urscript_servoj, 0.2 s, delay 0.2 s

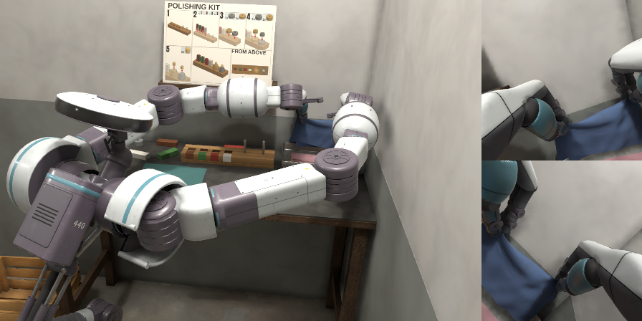R joints -35 133 85 63 103 -28 -21, 1105 -363 978, 57 6 -82, 72 46 53, 0, tips 21 54 154, 31 70 156, 6 59 154. L joints 145 -3 -91 61 39 -85 98, 1020 -200 976, 49 -1 -87, -77 -47 -42, 1, tips 20 -48 153, 30 -64 155, 6 -73 153. Torso joints 165. Base. Camera -586 -866 1582, 78 46 -43, 52 -85 3
servoj([-0.6084, 2.3243, 1.4801, 1.1029, 1.7985, -0.4832, -0.3651]) # right
rq_move(255) # right
set_thumb([0.021, 0.054, 0.154]) # right
set_index([0.031, 0.070, 0.156]) # right
set_middle([0.006, 0.059, 0.154]) # right
servoj([2.5383, -0.0595, -1.5933, 1.0603, 0.6867, -1.4893, 1.7089]) # left
rq_move(253) # left
set_thumb([0.020, -0.048, 0.153]) # left
set_index([0.030, -0.064, 0.155]) # left
set_middle([0.006, -0.073, 0.153]) # left
set_torso([0.165])
set_base([0.000, 0.000, 0.0000])

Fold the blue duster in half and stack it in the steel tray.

servoj([-0.6116, 2.3209, 1.4808, 1.1084, 1.7963, -0.4701, -0.3643]) # right
rq_move(254) # right
set_thumb([0.022, 0.066, 0.150]) # right
set_index([0.030, 0.059, 0.152]) # right
set_middle([0.006, 0.056, 0.153]) # right
servoj([2.5389, -0.0595, -1.5942, 1.0612, 0.6856, -1.4894, 1.7105]) # left
rq_move(255) # left
set_thumb([0.023, -0.060, 0.150]) # left
set_index([0.029, -0.053, 0.151]) # left
